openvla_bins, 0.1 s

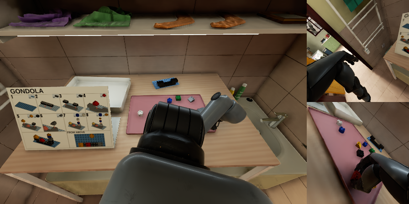R 243 121 691, 0 71 70, -51 -61 61, 26, tips 17 25 123, 25 68 124, 6 67 124, -13 40 64. L -507 197 150, 0 71 70, 96 19 -19, 96, tips 17 13 122, 29 -106 123, 6 -107 125, -18 -107 121. Base. Head -75 45. Camera 594, 0 -71 -70

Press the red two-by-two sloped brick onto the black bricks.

128 127 128 128 128 128 28 128 128 128 128 128 128 128 127 128 128 128 127 128 128 128 128 128 128 255 128 128 128 128 128 128 128 128 128 128 128 128 128 128 128 128 128
